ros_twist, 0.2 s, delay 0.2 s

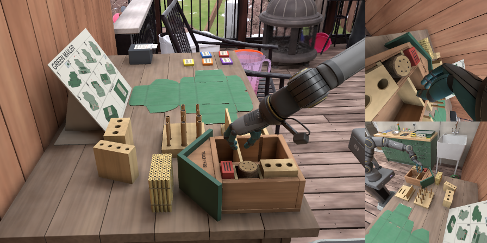R 577 153 961, 2 -42 -91, 100 -2 3, 15, tips 13 25 105, 18 53 105, 3 53 105. Base. Camera 706 812 1400, 1 -87 -49, -100 1 -3

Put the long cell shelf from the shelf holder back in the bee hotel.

twist: {linear: {x: 0.000, y: -0.233, z: -0.003}, angular: {x: 0.47, y: 0.00, z: 0.03}}
gripper: {position: 0.015}
thumb: {thumb_x: 0.000, thumb_y: 0.000, thumb_z: 0.000}
index: {index_x: 0.000, index_y: 0.000, index_z: 0.000}
middle: {middle_x: 0.000, middle_y: 0.000, middle_z: 0.000}
cmd_vel: {linear: {x: 0.000, y: 0.000}, angular: {z: 0.00}}
